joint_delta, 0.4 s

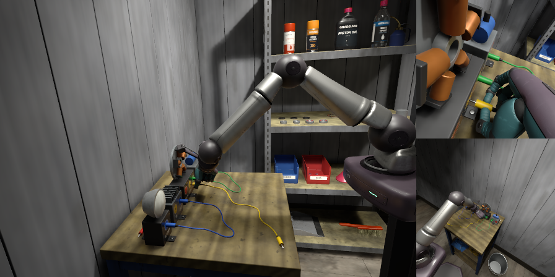R joints 18 56 18 78 108 -58 -29, 656 -199 40, 35 -10 -93, -27 -96 0, 1, tips 18 35 106, 19 56 108, 7 45 63, -10 43 56, -22 42 51. Torso joints 699. Base. Camera 625 691 498, -3 -96 -29, -100 5 -7

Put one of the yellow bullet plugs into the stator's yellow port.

R499504500494500499498499t503511495i501489493m500500500r500500500l501499501 B500500500
